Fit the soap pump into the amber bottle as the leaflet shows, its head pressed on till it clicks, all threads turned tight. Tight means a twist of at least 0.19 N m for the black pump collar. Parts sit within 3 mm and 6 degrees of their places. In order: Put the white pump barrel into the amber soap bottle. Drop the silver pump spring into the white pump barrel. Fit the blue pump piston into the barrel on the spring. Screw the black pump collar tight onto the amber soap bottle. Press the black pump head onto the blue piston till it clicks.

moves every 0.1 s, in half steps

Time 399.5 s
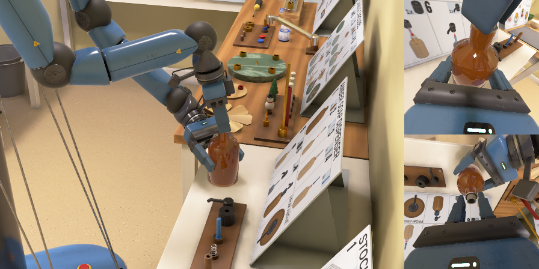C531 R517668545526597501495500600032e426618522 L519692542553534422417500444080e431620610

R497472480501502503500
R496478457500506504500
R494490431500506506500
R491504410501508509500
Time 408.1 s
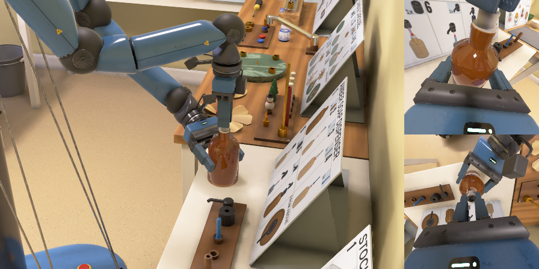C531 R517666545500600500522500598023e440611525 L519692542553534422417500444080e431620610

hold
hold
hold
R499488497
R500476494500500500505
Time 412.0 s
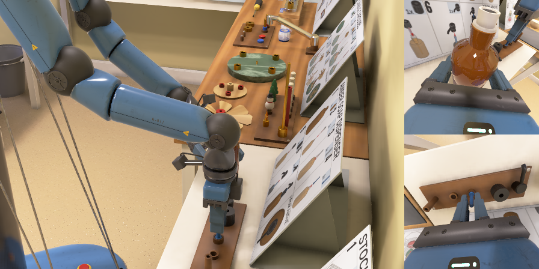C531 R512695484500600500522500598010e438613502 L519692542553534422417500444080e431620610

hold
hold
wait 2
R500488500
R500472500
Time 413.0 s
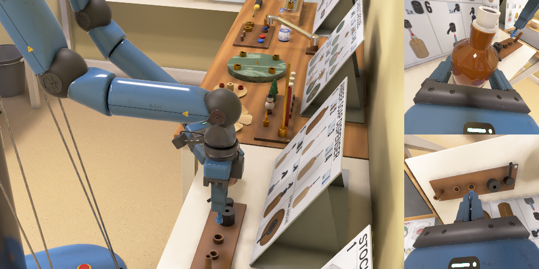C531 R512679484500600500522500598008e435614503 L519692542553534422417500444080e431620610

R502418527
R503434551
R506450576
R507464589
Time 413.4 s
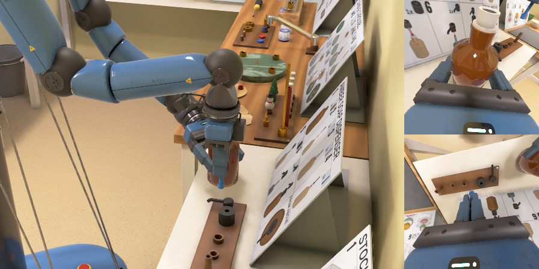C531 R513664495500600500522500598008e434615507 L519692542553534422417500444080e431620610

R507470595
R507472595
R507472595
R507472595
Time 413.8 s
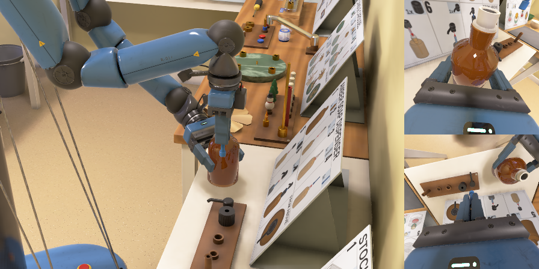C531 R514658516500600499522501598008e436614514 L519692542553534422417500444080e431620610

R509476596
R509484596
R507492589
R505496578
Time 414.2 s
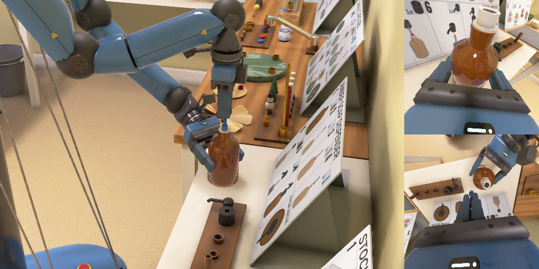C531 R516654537500600499522501598008e440612521 L519692542553534422417500444080e431620610

R504500555
R502500533
R500500515
R500500504
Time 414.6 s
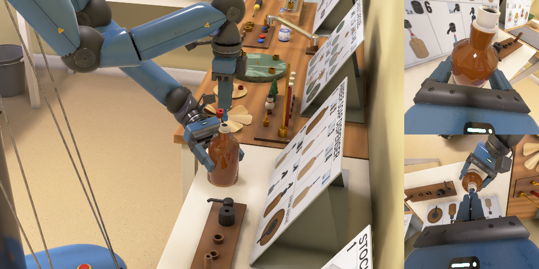C531 R517654545500600499522501598008e441611525 L519692542553534422417500444080e431620610

hold
hold
hold
R499508502
R497514501
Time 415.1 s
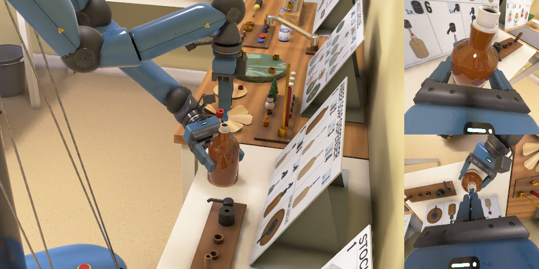C531 R517655545500600500522500598008e441611525 L519692542553534422417500444080e431620610

R497516501
R500514500
R500516500
R498520499
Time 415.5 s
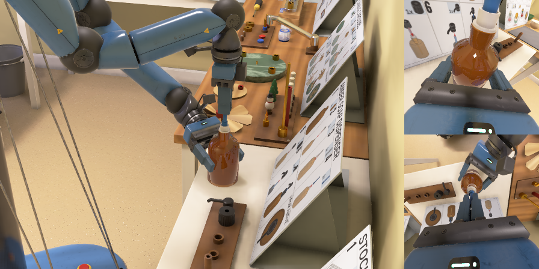C531 R516658545500600500522500598008e440611525 L519692542553534422417500444080e431620610

R500522500
R500520500
hold
R500502500
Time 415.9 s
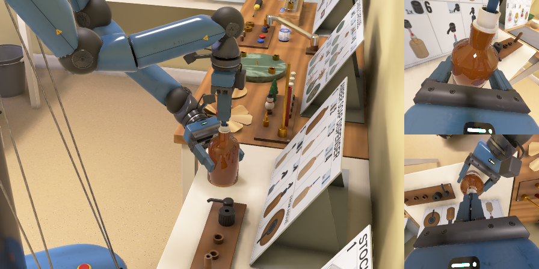C531 R516662545500600500522500598008e440611525 L519692542553534422417500444080e431620610

hold
hold
R500500500500500500512
hold
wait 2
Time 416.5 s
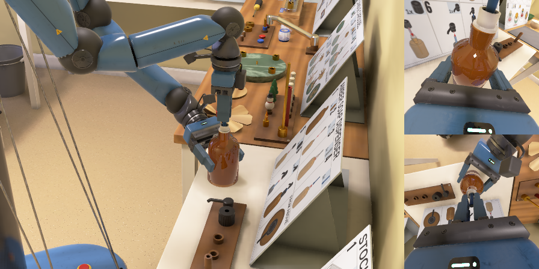C531 R516662545500600500522500598020e440611525 L519692542553534422417500444080e431620610

hold
hold
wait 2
R500490500500496500500
R500478500500492500500
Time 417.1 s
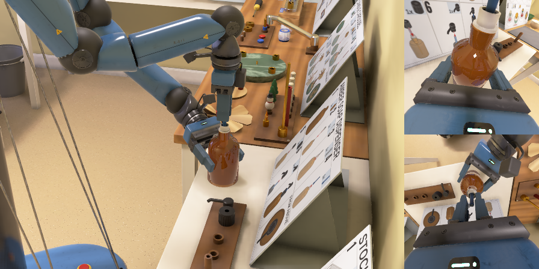C531 R516661545500600500520500598020e440611525 L519692542553534422417500444080e431620610

R501462498500486500500
R500454489500478500538
R500464468500474500500
R499482444500470500500
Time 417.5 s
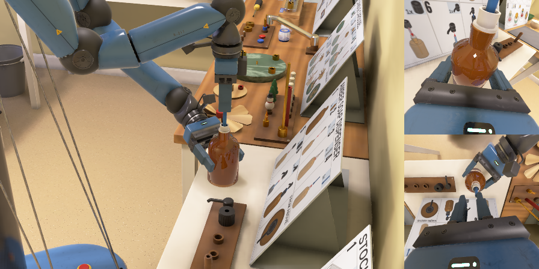C531 R516653541500600500503500600032e440611524 L519692542553534422417500444080e431620610

R502502421500466500500
R503516408500464500500
R501530408500464500500
R501542412499464502500
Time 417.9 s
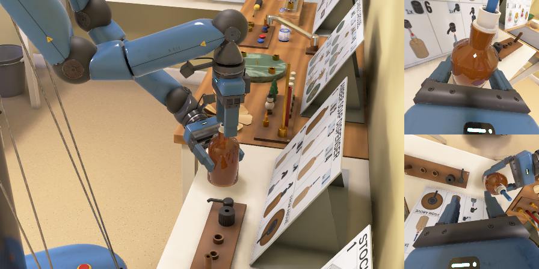C531 R517658521500600501476499597058e439613516 L519692542553534422417500444080e431620610

R501548416499462502500
R502552421498462499500
R502560432499462497500
R500568446500462500500
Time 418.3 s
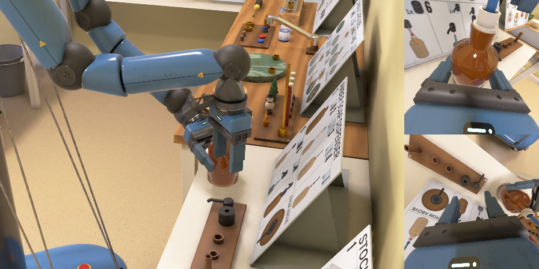C531 R517670505500600501449499586058e438613510 L519692542553534422417500444080e431620610

R500578463500464500500
R501582477498464499500
R502576490498468499500
R501564498499474497500
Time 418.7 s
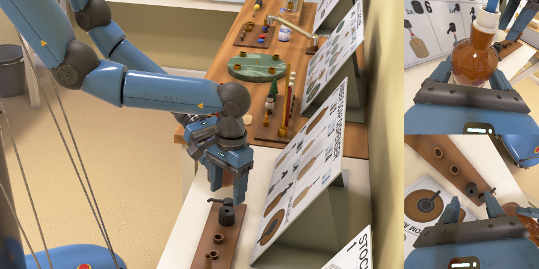C531 R517688500499600500429499570058e440612508 L519692542553534422417500444080e431620610

R500546500501482498500
R500528500500490500500
hold
hold
